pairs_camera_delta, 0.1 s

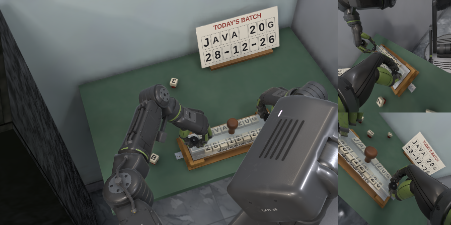R 303 14 1280, 7 58 81, -57 -64 51, 23, tips 15 29 124, 24 64 126, 6 70 126, -10 40 66, -21 39 60. L 75 88 1243, 5 57 82, -100 0 6, 11, tips 22 -36 123, 23 -58 124, 7 -65 127, -10 -41 60, -21 -40 54. Base. Camera 1130, -5 -58 -81

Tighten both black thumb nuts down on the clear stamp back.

R: position x=+0 y=+0 z=+1 rotation rx=+0.0 ry=+0.9 rz=+1.2 grip=-16 thumb thumb_x=+2 thumb_y=+15 thumb_z=-5 index index_x=-2 index_y=-9 index_z=-3 middle middle_x=+0 middle_y=-9 middle_z=-3 ring ring_x=+0 ring_y=+0 ring_z=-2 little little_x=+0 little_y=+0 little_z=-1 | L: position x=-3 y=-2 z=+2 rotation rx=+0.2 ry=-0.4 rz=-0.2 grip=-11 thumb thumb_x=-6 thumb_y=-5 thumb_z=-2 index index_x=-1 index_y=+1 index_z=-1 middle middle_x=-1 middle_y=+8 middle_z=-3 ring ring_x=+0 ring_y=-1 ring_z=-3 little little_x=+1 little_y=-1 little_z=-1 | base forward=+0 left=+0 turn_left=+0.0
